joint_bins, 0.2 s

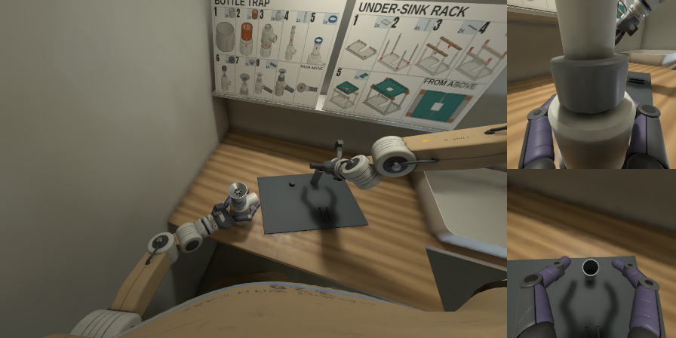R joints 91 51 -124 114 -29 -52 -131, 488 -332 138, 71 -8 -70, -11 -99 0, 64, tips 0 -41 147, 0 40 147. L joints 5 -1 -12 68 -50 9 77, 397 -38 91, 49 -87 -4, -87 -49 0, 50, tips 0 33 146, 0 -33 146. Torso joints 574. Base. Camera 93 -11 638, 63 -8 -77, -12 -99 0

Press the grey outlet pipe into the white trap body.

114 126 127 119 150 126 111 99 128 133 126 128 120 126 128 128 128 129 128 128 128 53 128 120 128 128 136 128 128 128 128 128
